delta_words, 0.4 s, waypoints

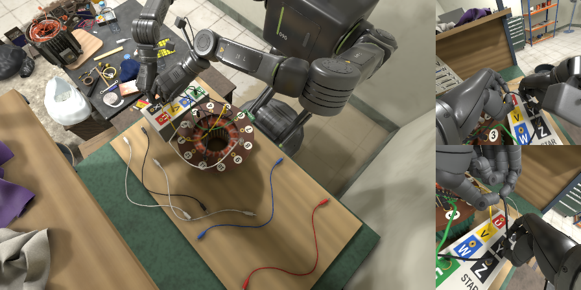R -223 687 456, 26 95 -15, -47 -1 -88, 1, tips 18 34 108, 19 55 109, 6 45 62, -10 43 56, -22 41 51. L -186 591 424, -37 91 17, 73 17 66, 0, tips 18 -38 105, 19 -56 106, 7 -43 68, -10 -42 60, -21 -40 55. Base. Camera 832, -2 93 37, 100 2 0

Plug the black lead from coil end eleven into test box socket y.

R right 1 down 1 near 1 tipaway 0 open 9t500493500i498508500m500499502r500499501l501499501 L down 1 near 1 open 15t500512501i498489502m499500506r500501505l500501505 B500500500
